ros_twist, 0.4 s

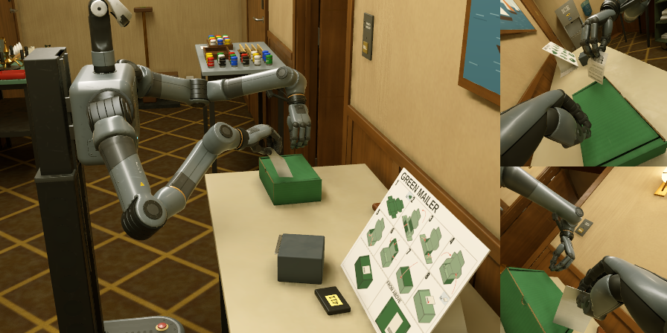R 529 -47 981, 52 32 -79, 68 40 61, 0, tips 17 41 121, 24 54 123, 6 57 123, -13 54 121. L 641 126 935, -10 -2 -99, -13 99 -1, 0, tips 17 -43 123, 24 -54 124, 6 -51 125, -13 -51 121. Base. Camera 242 -1781 1605, 12 93 -36, 99 -14 -2

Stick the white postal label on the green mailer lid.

right_twist: {linear: {x: 0.085, y: 0.084, z: 0.006}, angular: {x: 0.27, y: -0.05, z: -0.29}}
right_gripper: {position: 0.000}
right_thumb: {thumb_x: 0.002, thumb_y: 0.003, thumb_z: 0.001}
right_index: {index_x: 0.000, index_y: 0.000, index_z: 0.000}
right_middle: {middle_x: 0.000, middle_y: 0.000, middle_z: 0.000}
right_ring: {ring_x: 0.001, ring_y: -0.003, ring_z: 0.000}
left_twist: {linear: {x: 0.000, y: 0.000, z: 0.000}, angular: {x: 0.00, y: 0.00, z: 0.00}}
left_gripper: {position: 0.000}
left_thumb: {thumb_x: 0.000, thumb_y: 0.000, thumb_z: 0.000}
left_index: {index_x: 0.000, index_y: 0.000, index_z: 0.000}
left_middle: {middle_x: 0.000, middle_y: 0.000, middle_z: 0.000}
left_ring: {ring_x: 0.000, ring_y: 0.000, ring_z: 0.000}
cmd_vel: {linear: {x: 0.000, y: 0.000}, angular: {z: 0.000}}
